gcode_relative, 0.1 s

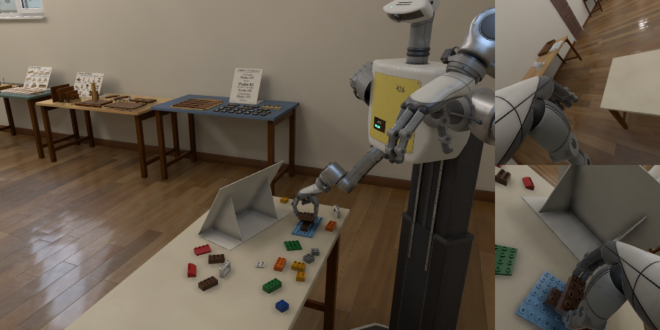R 192 -422 80, 0 0 -100, 75 -66 0, 58, tips 12 13 134, 25 87 135, 7 87 136, -11 47 60. L 402 450 666, 0 0 -100, -100 0 0, 104, tips 9 10 133, 25 -112 135, 6 -113 135, -11 -113 131. Base. Camera 940 1059 917, -29 -89 -34, -95 32 -2

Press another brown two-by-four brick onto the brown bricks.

T1 G91 G1 X0.1 Y0.4 Z-5.6 A0.0 B0.0 C0.0 S42.8
